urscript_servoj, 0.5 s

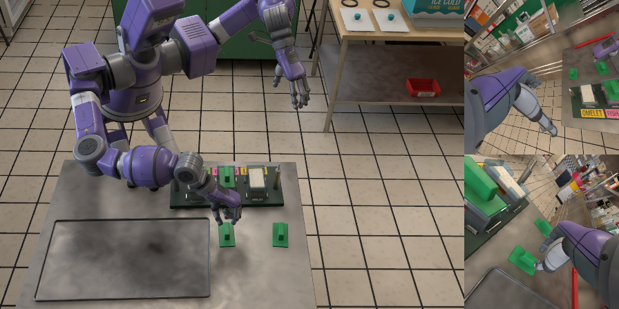R joints 114 20 -74 72 74 -60 -19, 667 3 888, 23 -11 -97, 43 90 0, 12, tips 15 28 125, 15 66 125, 6 43 74, -10 40 66. L joints 20 123 39 105 106 -70 35, 500 294 1132, 0 0 -100, -100 0 0, 96, tips 15 12 123, 21 -106 124, 4 -106 125, -13 -107 122. Torso joints 317. Base. Camera 1419 -445 2019, -61 37 -70, 50 87 3
servoj([1.9900, 0.3537, -1.2831, 1.2611, 1.2988, -1.0527, -0.3376]) # right
rq_move(223) # right
set_thumb([0.015, 0.028, 0.125]) # right
set_index([0.015, 0.066, 0.125]) # right
set_middle([0.006, 0.043, 0.074]) # right
set_ring([-0.010, 0.040, 0.066]) # right
servoj([0.3528, 2.1455, 0.6783, 1.8275, 1.8587, -1.2195, 0.6176]) # left
rq_move(0) # left
set_thumb([0.015, 0.012, 0.123]) # left
set_index([0.021, -0.106, 0.124]) # left
set_middle([0.004, -0.106, 0.125]) # left
set_ring([-0.013, -0.107, 0.122]) # left
set_torso([0.317])
set_base([0.000, 0.000, 0.0000])

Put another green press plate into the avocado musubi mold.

servoj([1.9608, 0.3547, -1.2901, 1.2625, 1.2772, -1.0270, -0.3374]) # right
rq_move(242) # right
set_thumb([0.015, 0.034, 0.125]) # right
set_index([0.015, 0.061, 0.125]) # right
set_ring([-0.010, 0.040, 0.065]) # right
set_base([0.000, 0.000, 0.0001])
